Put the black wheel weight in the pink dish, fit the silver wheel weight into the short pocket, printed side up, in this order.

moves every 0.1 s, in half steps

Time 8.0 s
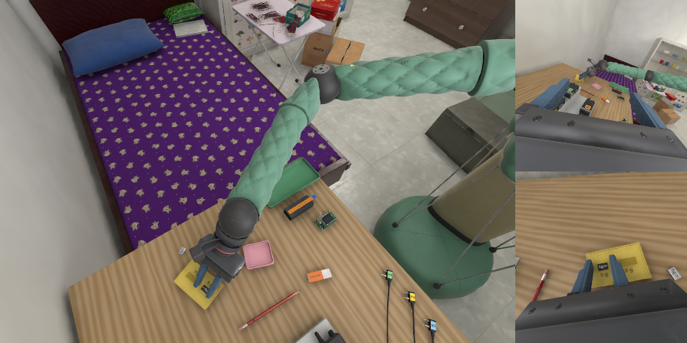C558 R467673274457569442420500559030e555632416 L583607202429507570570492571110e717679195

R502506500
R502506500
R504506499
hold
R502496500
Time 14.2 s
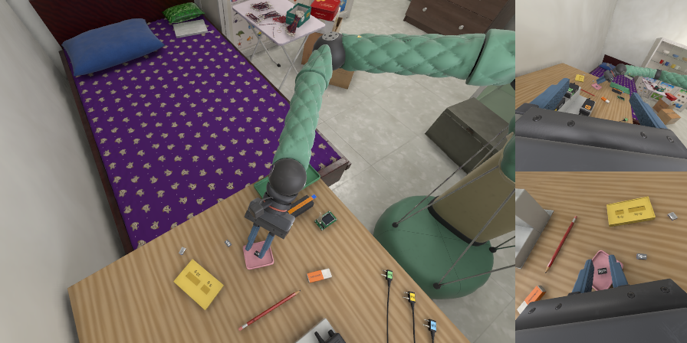C558 R499668295463570438414500551028e565625448 L583607202429507570570492571110e717679195

R433450501502494500500
R413476504502494500500
R406492504502492500500
R402494504500494500500
R402494504500494502500
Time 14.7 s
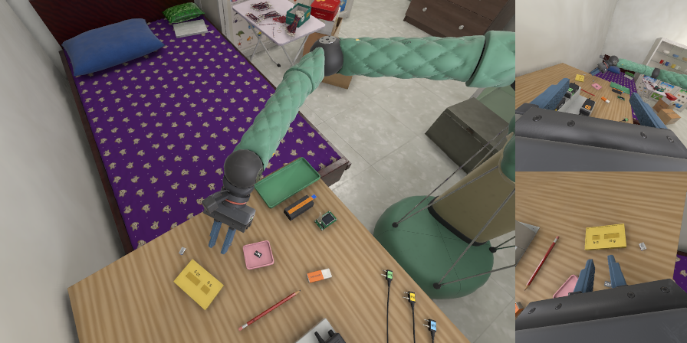C558 R474662296468571437411501545025e560624439 L582607202429507570570492571110e717679195

R407496505502494501500
R409496505502494501500
R415500504502494500500
R433508503
R453518503500496502500
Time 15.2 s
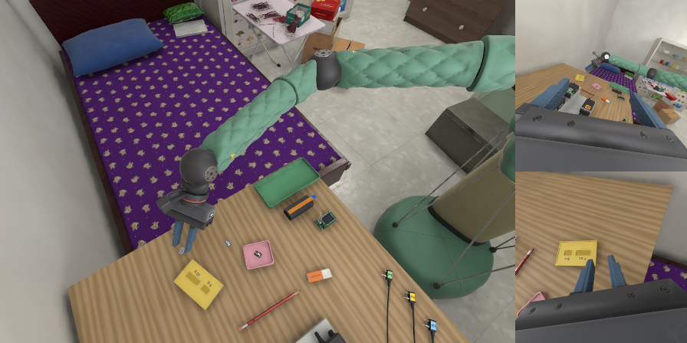C558 R452664298472572436408500540025e556626425 L583607202429507570570492571110e717679195

R476522504500498502500
R492522502
R500516500
R502510500500498500500
R502504500
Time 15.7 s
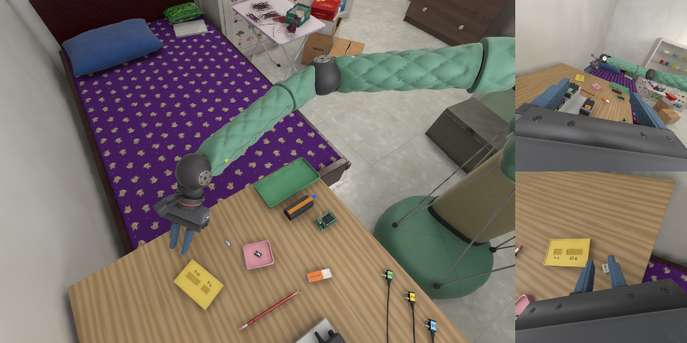C558 R450669298473572436408500539025e556629422 L583607202429507570570492571110e717679195

hold
hold
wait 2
R500508500500500502500
R499522502
R500526502
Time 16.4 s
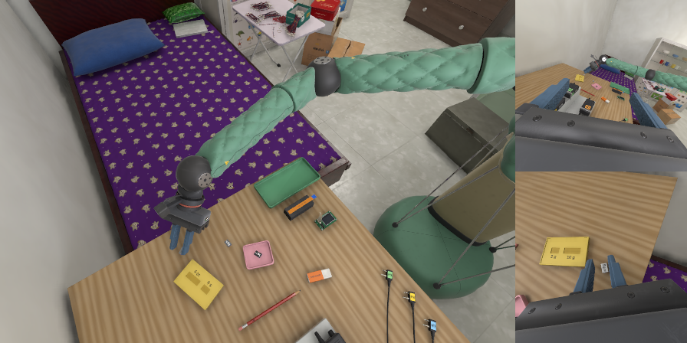C558 R449672298473572436408500538025e556630422 L583607202429507570570492571110e717679195

R500518502
R502512500
R504508499
hold
R502498501
